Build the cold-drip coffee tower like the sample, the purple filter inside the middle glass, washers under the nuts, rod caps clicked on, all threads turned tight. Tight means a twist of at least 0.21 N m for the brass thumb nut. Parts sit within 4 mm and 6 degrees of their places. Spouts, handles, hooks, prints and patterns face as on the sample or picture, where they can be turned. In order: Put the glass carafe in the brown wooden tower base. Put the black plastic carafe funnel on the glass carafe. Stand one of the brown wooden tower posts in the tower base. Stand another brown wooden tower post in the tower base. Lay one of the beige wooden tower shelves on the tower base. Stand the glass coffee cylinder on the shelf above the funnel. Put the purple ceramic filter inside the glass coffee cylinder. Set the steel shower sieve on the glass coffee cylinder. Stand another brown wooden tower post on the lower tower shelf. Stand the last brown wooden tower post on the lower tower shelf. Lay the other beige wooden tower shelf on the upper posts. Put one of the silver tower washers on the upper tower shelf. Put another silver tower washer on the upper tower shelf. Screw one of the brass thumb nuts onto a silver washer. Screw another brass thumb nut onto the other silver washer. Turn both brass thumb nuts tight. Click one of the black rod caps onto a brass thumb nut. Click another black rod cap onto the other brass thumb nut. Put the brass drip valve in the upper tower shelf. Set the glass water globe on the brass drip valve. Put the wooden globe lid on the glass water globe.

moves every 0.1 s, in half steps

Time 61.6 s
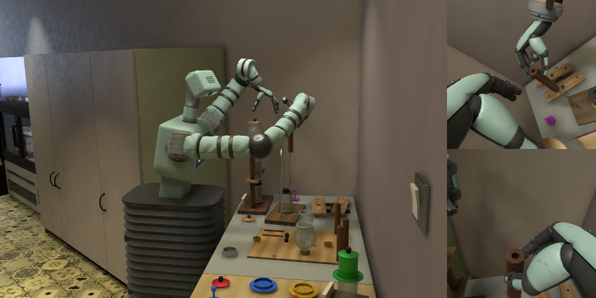C511 R572579759451575545567500574008t513525604i513554605m506538553e530581678 L545557768489599500401489496081t513510603i518411604m503410605e524524841

R496580499
R498582498
R498582498
R498582498
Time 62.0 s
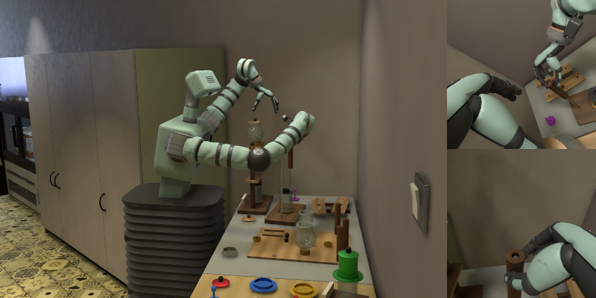C511 R572597759451575545567500574008t513525604i513554605m506538553e528593676 L545557768489599500401489496081t513510603i518411604m503410605e524524841

R496582501
R496580501
R498580498
R498580498
